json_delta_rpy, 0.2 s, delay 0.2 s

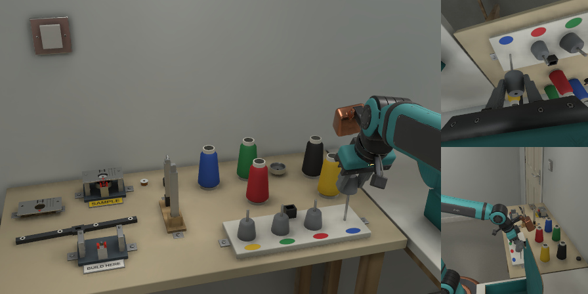R 488 -207 121, 41 -13 -90, 31 95 0, 37. Camera -184 581 734, 74 -48 -47, -54 -84 1

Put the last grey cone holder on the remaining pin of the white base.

{"arm": {"position": {"x": -0.2, "y": 0.3, "z": -1.6}, "grip": 0.28}}
